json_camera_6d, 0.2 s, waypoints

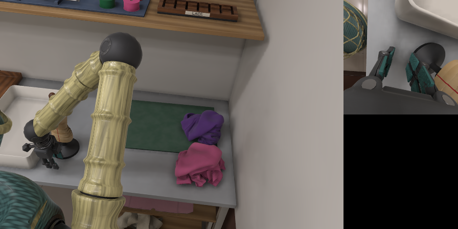R -498 194 1240, -5 59 81, 13 -80 59, 40. Base. Camera 1058, 8 -74 -67
{"arm": {"position": [-0.498, 0.194, 1.240], "rotation": [-0.990, -0.140, 0.034, 0.133, -0.798, 0.588], "gripper": 0.040}, "base": [0.000, 0.000, 0.000]}

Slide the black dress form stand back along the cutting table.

{"arm": {"position": [-0.498, 0.196, 1.245], "rotation": [-0.990, -0.140, 0.034, 0.133, -0.798, 0.588], "gripper": 0.000}, "base": [0.000, 0.000, 0.000]}
